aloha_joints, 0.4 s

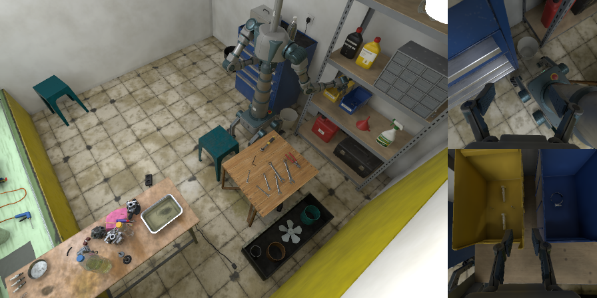R joints 19 13 25 77 19 -72 154, 540 -467 719, 49 2 -87, -4 -100 -5, 36. L joints -47 2 -11 134 8 -60 148, 187 123 713, 40 -28 -87, -59 -80 -1, 96. Torso joints 379. Base. Camera -1325 -1046 2302, 34 42 -84, 77 -64 0
[-0.816, 0.027, -0.185, 2.340, 0.131, -1.054, 2.580, 1.00, 0.328, 0.227, 0.440, 1.340, 0.331, -1.261, 2.687, 0.37, 0.379, 0.000, 0.000, 0.000]

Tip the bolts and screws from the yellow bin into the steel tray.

[-0.817, 0.027, -0.185, 2.341, 0.132, -1.053, 2.580, 1.00, 0.498, 0.247, 0.407, 1.002, 0.298, -1.083, 2.642, 0.37, 0.379, 0.000, 0.000, 0.000]
